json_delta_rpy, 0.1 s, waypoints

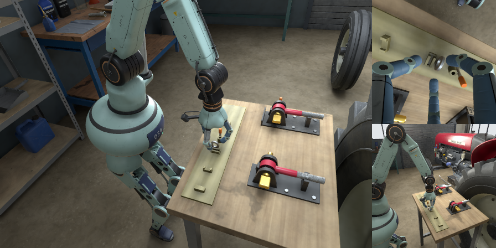R 333 -69 57, 1 0 -100, 10 99 0, 48, tips 0 -32 146, 27 15 147, -28 16 147. Base. Camera 520 -659 671, -33 68 -65, 93 37 -9

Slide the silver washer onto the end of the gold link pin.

{"arm": {"position": {"x": -0.3, "y": 0.0, "z": -9.0}, "grip": 0.34, "thumb": {"thumb_x": 0.0, "thumb_y": 0.2, "thumb_z": 0.0}, "index": {"index_x": 0.2, "index_y": -0.2, "index_z": 0.0}, "middle": {"middle_x": 0.4, "middle_y": -0.5, "middle_z": -0.1}}, "base": {"forward": -0.1, "left": 0.0, "turn_left": 0.0}}
